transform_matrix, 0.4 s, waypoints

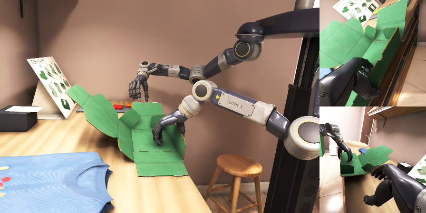R 515 -401 107, -6 53 -85, 71 62 34, 64, tips 15 7 124, 21 86 125, 4 87 125, -12 87 122, -28 89 109. L 496 -40 17, -4 -3 -100, -76 65 1, 59, tips 16 -11 124, 21 -83 125, 4 -87 124, -12 -78 122, -28 -80 109. Base. Camera 797 677 331, -32 -92 -23, -95 31 7
right matrix: -0.705 0.706 -0.063 0.515 0.577 0.624 0.527 -0.401 0.411 0.336 -0.847 0.107; gripper: 0.064; thumb: 0.015 0.007 0.124; index: 0.021 0.086 0.125; middle: 0.004 0.087 0.125; ring: -0.012 0.087 0.122; little: -0.028 0.089 0.109
left matrix: -0.647 -0.762 -0.042 0.496 -0.761 0.648 -0.027 -0.040 0.048 0.014 -0.999 0.017; gripper: 0.059; thumb: 0.016 -0.011 0.124; index: 0.021 -0.083 0.125; middle: 0.004 -0.087 0.124; ring: -0.012 -0.078 0.122; little: -0.028 -0.080 0.109
base: 0.000 0.000 0.000

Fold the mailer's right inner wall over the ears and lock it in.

right matrix: -0.480 0.865 -0.147 0.542 0.655 0.465 0.596 -0.388 0.584 0.189 -0.789 0.092; gripper: 0.065; thumb: 0.015 0.008 0.124; little: -0.027 0.088 0.109
left matrix: -0.649 -0.757 -0.075 0.492 -0.758 0.652 -0.013 -0.039 0.059 0.049 -0.997 0.008; gripper: 0.056; thumb: 0.015 -0.012 0.124; index: 0.021 -0.082 0.125; middle: 0.004 -0.084 0.125
